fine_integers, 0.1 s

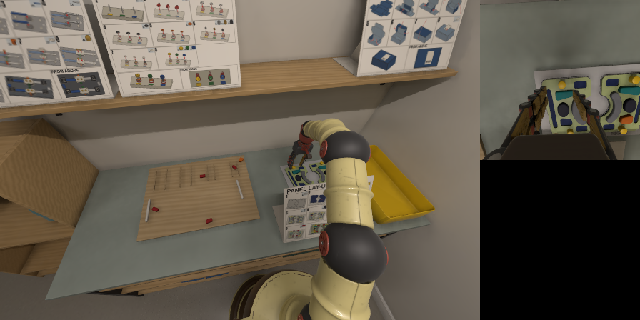R 759 -1 78, 0 0 -100, 35 -94 0, 58. Base. Camera 57 205 904, 62 12 -77, 19 -98 0
75872,-95,7804,30889,5643,57,5753,0,0,0

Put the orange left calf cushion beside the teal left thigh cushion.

76209,4248,9546,31259,2930,32,5754,1,0,-4
